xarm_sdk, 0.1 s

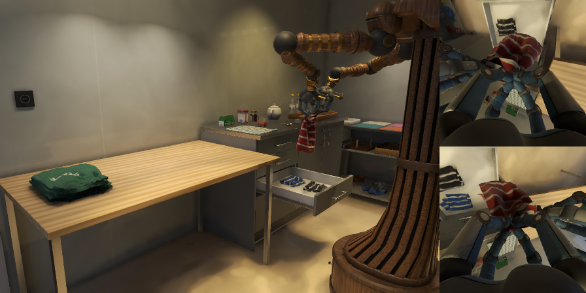R 534 -46 1089, 26 41 -87, 64 60 48, 8, tips 0 -15 173, 13 -2 173, 0 12 172, -12 -3 171. L 533 49 1089, 27 -40 -88, -64 61 -47, 3, tips 0 14 174, 11 1 172, -3 -9 171, -10 2 171. Base. Camera -416 1858 1319, 67 -71 -22, -72 -69 0
right.set_servo_cartesian([533.8, -46.2, 1088.7, 151.4, -5.9, 136.7])
right.set_gripper_position(33)
right.move_thumb(0.0, -15.3, 173.3)
right.move_index(13.4, -1.7, 172.5)
right.move_middle(0.1, 12.0, 171.7)
right.move_ring(-11.8, -3.3, 170.9)
left.set_servo_cartesian([533.1, 49.3, 1088.7, -151.9, -5.3, -136.3])
left.set_gripper_position(14)
left.move_thumb(0.0, 13.8, 174.5)
left.move_index(10.9, 1.2, 172.1)
left.move_middle(-2.8, -9.1, 171.1)
left.move_ring(-10.3, 2.0, 171.4)
base.move(0.0, 0.0, 0.0)

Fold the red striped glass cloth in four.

right.set_servo_cartesian([533.7, -45.7, 1088.8, 151.4, -5.9, 136.7])
right.set_gripper_position(0)
right.move_thumb(0.0, 4.5, 159.4)
right.move_index(-16.1, -0.4, 150.2)
right.move_middle(0.3, -17.0, 149.6)
right.move_ring(15.6, -0.4, 150.7)
left.set_servo_cartesian([533.1, 49.7, 1088.9, -151.7, -5.4, -136.3])
left.set_gripper_position(0)
left.move_thumb(0.0, -8.3, 158.4)
left.move_index(-17.5, 0.1, 149.3)
left.move_middle(0.2, 18.7, 149.2)
left.move_ring(18.8, -0.3, 149.3)
base.move(-0.2, -37.0, 0.1)
